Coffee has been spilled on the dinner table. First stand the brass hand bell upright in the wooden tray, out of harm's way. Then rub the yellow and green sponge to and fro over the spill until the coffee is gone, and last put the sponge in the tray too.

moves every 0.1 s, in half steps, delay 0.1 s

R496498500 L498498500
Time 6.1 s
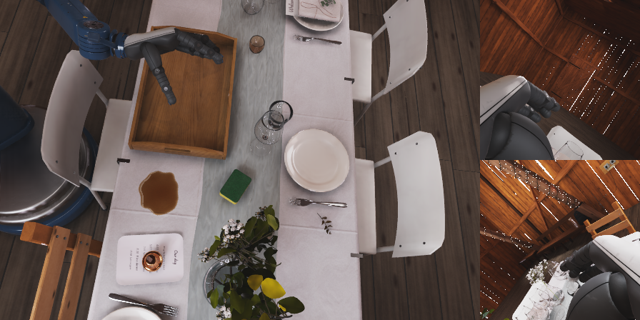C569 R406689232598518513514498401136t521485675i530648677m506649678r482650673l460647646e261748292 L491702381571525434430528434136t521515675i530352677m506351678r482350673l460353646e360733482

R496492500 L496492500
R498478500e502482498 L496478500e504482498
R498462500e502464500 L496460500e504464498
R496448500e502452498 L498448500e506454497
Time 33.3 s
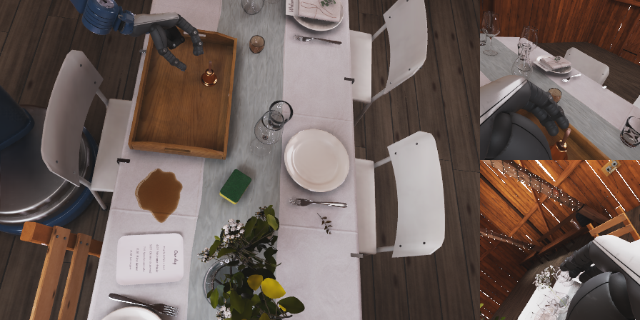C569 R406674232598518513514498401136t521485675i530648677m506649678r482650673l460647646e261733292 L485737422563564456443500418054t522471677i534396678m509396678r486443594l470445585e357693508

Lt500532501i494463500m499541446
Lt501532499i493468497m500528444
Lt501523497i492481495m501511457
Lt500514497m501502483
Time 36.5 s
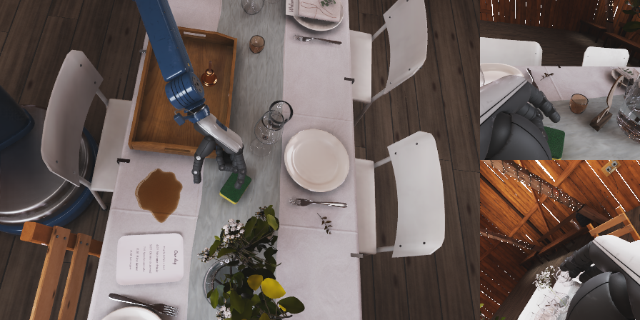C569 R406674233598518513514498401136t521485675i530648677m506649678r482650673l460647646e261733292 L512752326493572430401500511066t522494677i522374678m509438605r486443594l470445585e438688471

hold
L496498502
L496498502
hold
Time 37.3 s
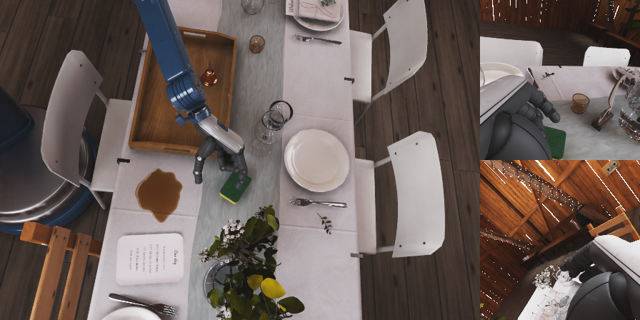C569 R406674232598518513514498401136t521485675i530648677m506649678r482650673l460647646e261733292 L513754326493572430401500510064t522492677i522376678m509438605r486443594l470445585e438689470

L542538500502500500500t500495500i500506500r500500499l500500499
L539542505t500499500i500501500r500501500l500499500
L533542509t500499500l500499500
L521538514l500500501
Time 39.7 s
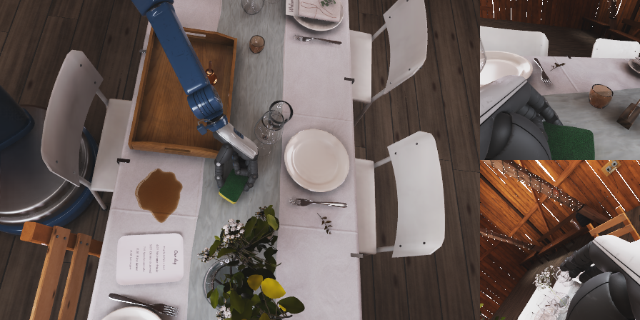C569 R406674232598518513514498401136t521485675i530648677m506649678r482650673l460647646e261733292 L525771329493572431401500510033t522473676i521398678m509438604r486443593l469444584e441692462

Lm500500495r500500496l501499496
Lt501476494i503522494m500500496r500500496l501499496
Lt500478494i502520494m500500496r500500496
Lm500500496r500499496l500499497
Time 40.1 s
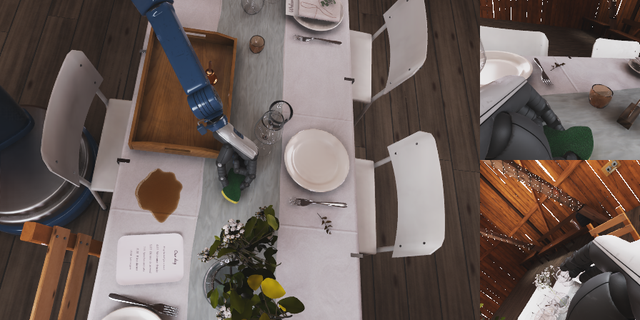C569 R406674232598518513514498401136t521485675i530648677m506649678r482650673l460647646e261733292 L525771329493572431401500510012t523459675i523412675m509439598r486443588l470443579e441692462

Lt500478494i502519494m500500496r500499496l500499497
Lt500477494i503520494m500500496r499499496l500499497
L494488497m500499496r499499496l500499497
L487474491t501477493i504521493l500499497
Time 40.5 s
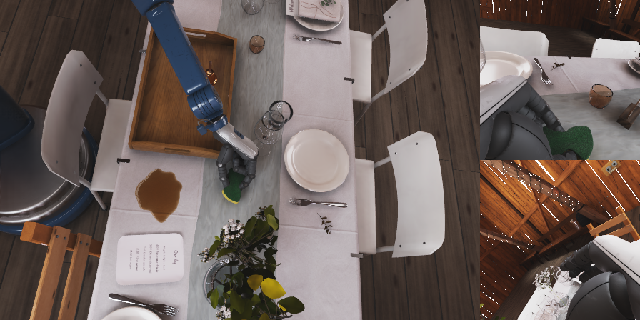C569 R406674232598518513514498401136t521485675i530648677m506649678r482650673l460647646e261733292 L525771329493572431401500510008t523456675i522414676m509439592r486442583l470442575e441692462

L474456480t501476493i504523493m500498498r500498498l500499498e502494504
L459442472m500498498r500498498
L445440465500498500500i503523492
L432452464500492500500t500475492i503524491r499498499
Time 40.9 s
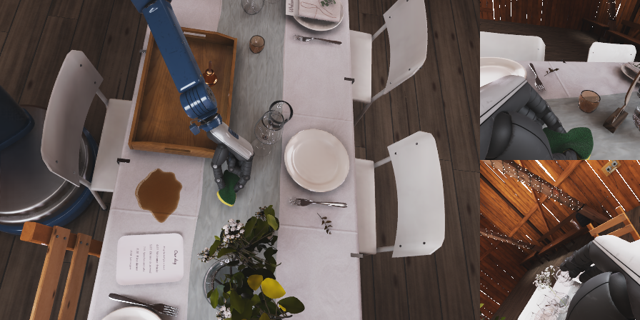C569 R406674232598518513514498401136t521485675i530648677m506649678r482650673l460647646e261733292 L521763326493572431401500510008t524455676i523415677m509437589r486440580l469441573e440691464

L435472468500482502500t501474491
L452486476498472500500i504524491e439580467
L464494483498464500500
L469500487498462500500i504524491
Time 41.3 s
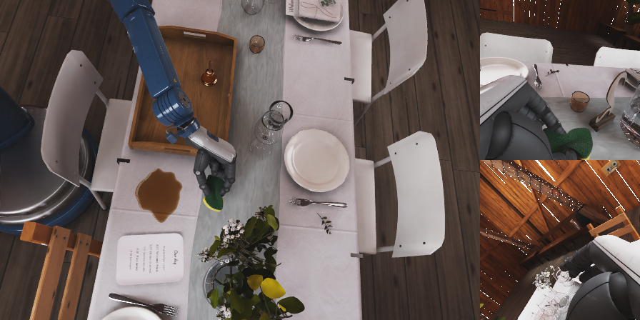C569 R406674232598518513514498401136t521485675i530648677m506649678r482650673l460647646e261733292 L510756320502572431400500498008t524455676i522416677m509436588r485439580l469441572e431703462

L469500487500460500500
L467502485500460500500e431572426
L467502485500460500500t500475492e437564419
L468502483500460500500e440558413
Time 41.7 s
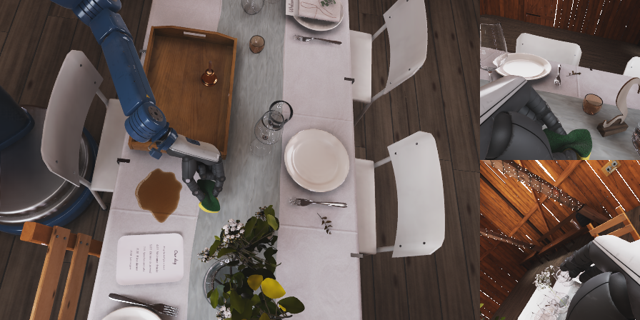C569 R406674232598518513514498401136t521485675i530648677m506649678r482650673l460647646e261733292 L504756317523572434406500467007t524454676i522416677m509436588r485439580l469441572e415719450

L468502483500460500500i504523492e441552407
L468500481500460500500e447544404
L468502483502460500500t501485495i503514495e451536402
L468502483502460500500t501488496i502512496e455528400
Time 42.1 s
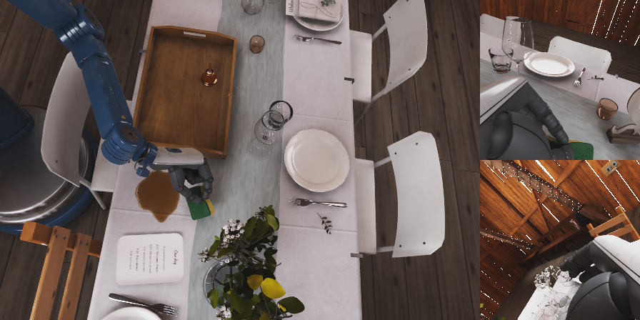C569 R406675232598518513514498401136t521485675i530648677m506649678r482650673l460647646e261733292 L499756315540572443419499441000t523446674i524423675m509436588r485439580l469441572e403730434

L468502481500460500500t500489497i501510497e459522399
L470504481500458500500t500491498i500508498e465516397
L472506480502458500500t500494499i500506499e483506403
L474504480502460500500t500496499i500504499e506494413
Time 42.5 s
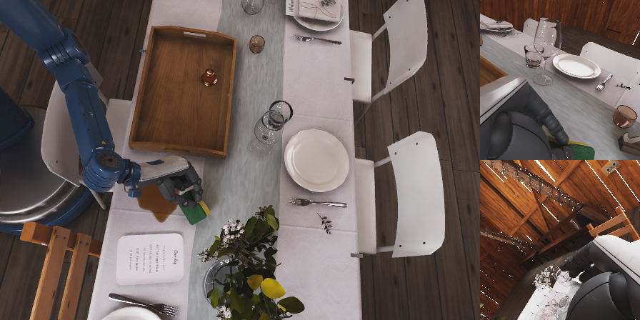C569 R406675232598518513514498401136t521485675i530648677m506649678r482650673l460647646e261733292 L494757312555572457439499421000t522447675i523423676m509436588r485439580l469441572e394735415

L476506482500460500500t500497500i500502500e506490413
L478508484500460502500t500498500i500501500m500500502
L474514478500462502500t500499500i500501500m500501504r500501502l501501502
L471522472502464502500i500501500m500501506r500502504l501502504
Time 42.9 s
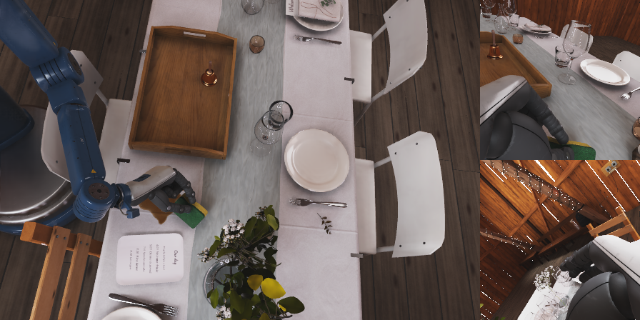C569 R406674232598518513514498401136t521485675i530648677m506649678r482650673l460647646e261733292 L490759310565571474464499407000t521449676i523421678m509436589r485439580l469441572e393734399

L469534471502468502500t500499500m500501506r500502506l501502505
L473544472502474502500t499500500i500501500m500501506r500502505l501501505
L478544476500480502500t499500500i500501500m500501505r500501505l501501504
L484538481500486502500m500501505r500501504l501501503
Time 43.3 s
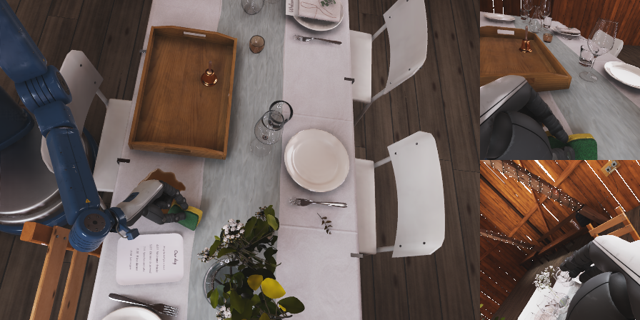C569 R406674232598518513514498401136t521485675i530648677m506649678r482650673l460647646e261733292 L485765305569571489485500401000t523448676i523419678m509438597r486442586l469443578e388731381

L489530489500492504500t498501500m500500504l501501503
Lr500501503
Lm500500502
Lt496503501i500503499l500500501
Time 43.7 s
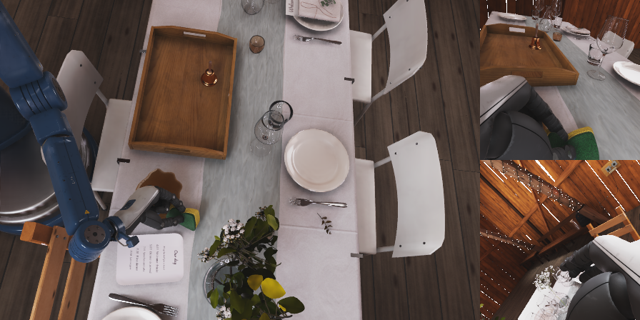C569 R405674232598518513514498401136t521485675i530648677m506649678r482650673l460647646e261733292 L483767304570571493490500400000t525447676i523417679m509438601r486442590l470444582e387729375

Lm500500502r500500501
L498514502
L501512512r500500501l501500501
L504508522
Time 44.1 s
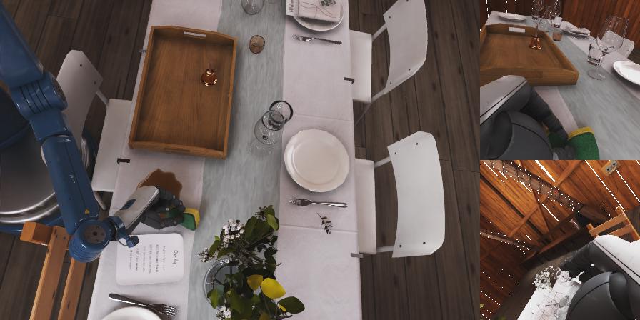C569 R406674232598518513514498401136t521485675i530648677m506649678r482650673l460647646e261733292 L483767304570571493490500400000t526448676i523417679m509438603r486443591l469444583e387729375

L505506530e508506523
L505504532
L507502534
L505500532
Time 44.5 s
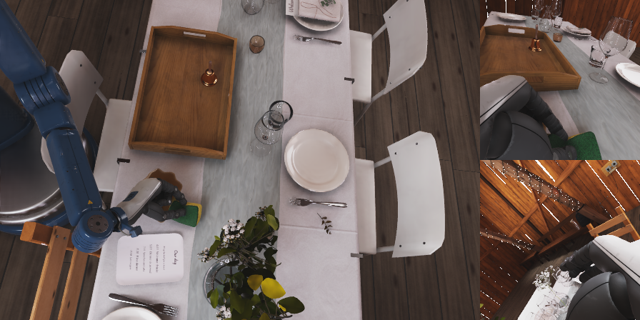C569 R406675232598518513514498401136t521485675i530648677m506649678r482650673l460647646e261733292 L484767309569572493490500400000t526449676i523417679m509438604r486443592l470445583e388731380

L505496528
L502498520
L499498508
hold
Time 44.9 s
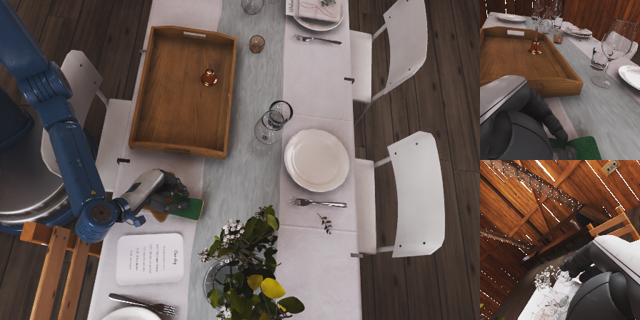C569 R406674232598518513514498401136t521485675i530648677m506649678r482650673l460647646e261733292 L486766315569572493490500400000t525449676i523418679m509438604r486443592l470445583e387732385

hold
hold
L496490496t496504500i500499500
L495478494500502500500t496517501i499485501m499500501r500500501l500500501
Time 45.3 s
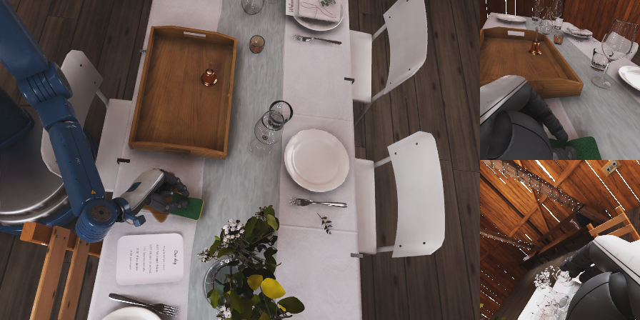C569 R406674232598518513514498401136t521485675i530648677m506649678r482650673l460647646e261733292 L486766316569572493490500400000t525449676i523418679m509438604r486443592l470445583e387733386

L491474489500508500500t496530501i499476501m499500502r500500502
L487480485500512500500t497532500i499473500l500500501
L487488485502514500500t498527499i499478499m500500501
L489492487502512500500i499486498
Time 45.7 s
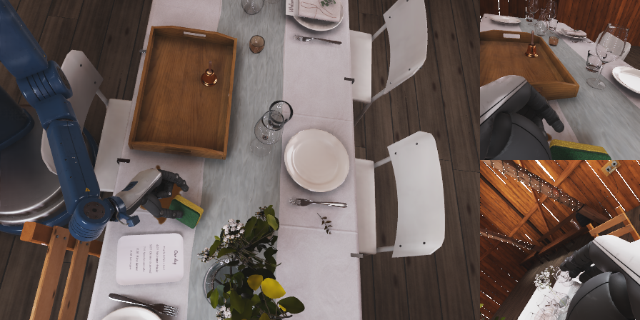C569 R406674232598518513514498401136t521485675i530648677m506649678r482650673l460647646e261733292 L484761313569572489485500401043t521479677i522392679m508438605r486443594l469445584e387733386

Lt501504500i500493499
L496498498t501498500
Lt501496500
hold
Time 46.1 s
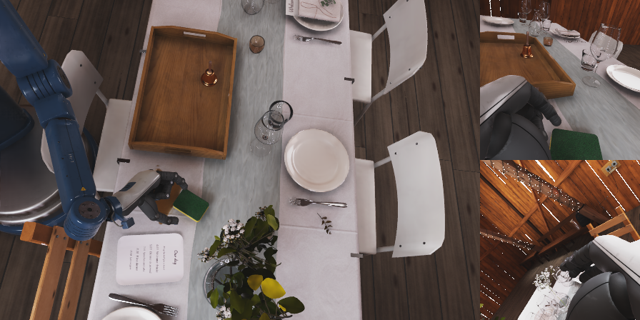C569 R406674232598518513514498401136t521485675i530648677m506649678r482650673l460647646e261733292 L483761311568572487481501402055t521487677i521382678m509438605r486443594l469445584e387733387

L500498502t500499500
L504502502498506500500
L510504503498514500500e514502525
L516508505500520500500e518504539
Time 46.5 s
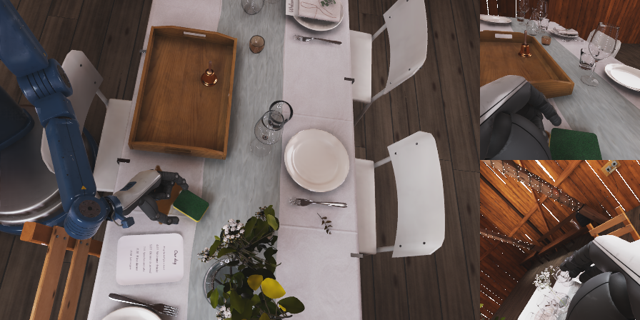C569 R406674232598518513514498401136t521485675i530648677m506649678r482650673l460647646e261733292 L483761311568572485478500402054t521485676i522382678m509438605r486443594l469445584e387733388

L519510506500524498500e518504545
L519512506498524498500
L515514507498522500500
L516520505500518500500
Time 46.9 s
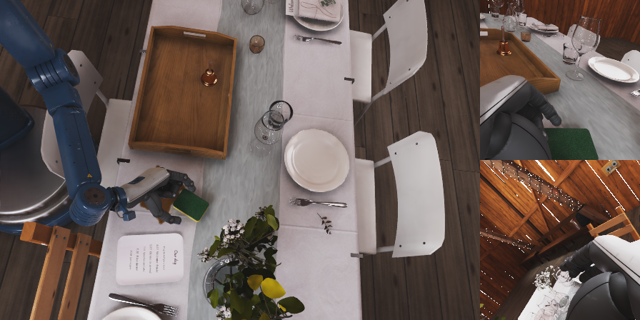C569 R406674232598518513514498401136t521485675i530648677m506649678r482650673l460647646e261733292 L487764311565572474463500407054t521485676i522382678m509438605r486443594l469445584e390734398

L516526503500514500500
L514524503500510500500
L506518501498506500500
L502508502
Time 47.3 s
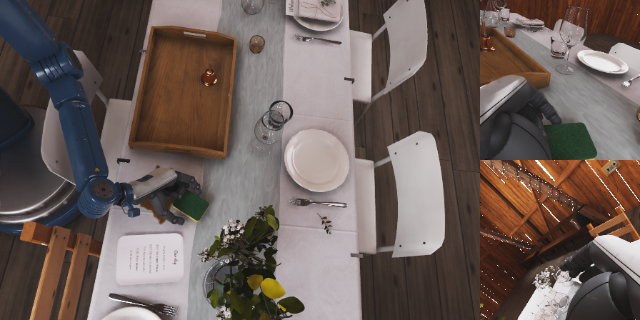C569 R406675232598518513514498401136t521485675i530648677m506649678r482650673l460647646e261733292 L490769311562572468454500411054t521485676i522382678m509438605r486443594l469445584e391735404

hold
hold
hold
hold
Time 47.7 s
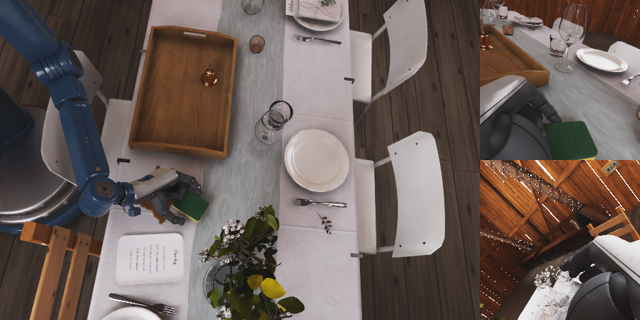C569 R406674232598518513514498401136t521485675i530648677m506649678r482650673l460647646e261733292 L490770311562572468454499411054t521485676i522382678m509438605r486443594l469445584e391735404

hold
Lt500496500i500504500
Lt500493500i500507500
Lt500490500i500510500
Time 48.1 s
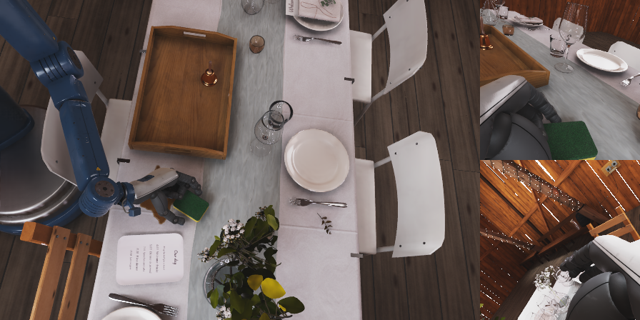C569 R406674232598518513514498401136t521485675i530648677m506649678r482650673l460647646e261733292 L490770311562572468454499411051t522484676i522384678m509438605r486443594l469445584e391735404

Lt500489500i500511500
Lt500490500i500511500
Lt500490500i500512500
Lt500490500i500513500
